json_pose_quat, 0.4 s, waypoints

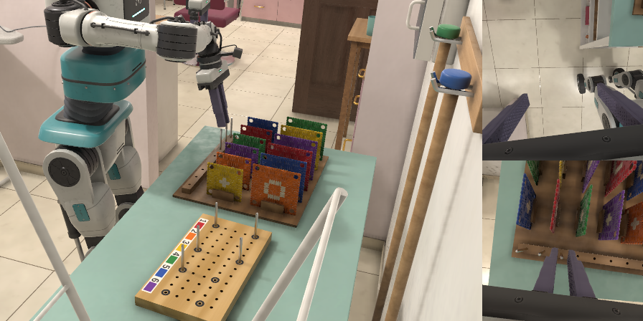R 410 -38 120, 25 -4 -97, -17 -99 0, 19. L 241 350 222, 0 0 -100, 0 -100 0, 128. Base. Camera 668 -1453 775, -12 87 -48, 98 17 6
{"right": {"position": [0.410, -0.038, 0.120], "rotation": [0.012, 0.988, -0.083, 0.129], "gripper": 0.019}, "left": {"position": [0.241, 0.350, 0.222], "rotation": [0.000, -1.000, 0.000, 0.000], "gripper": 0.128}, "base": [0.000, 0.000, 0.000]}

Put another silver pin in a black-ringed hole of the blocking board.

{"right": {"position": [0.411, -0.039, 0.061], "rotation": [0.011, 0.988, -0.083, 0.129]}}
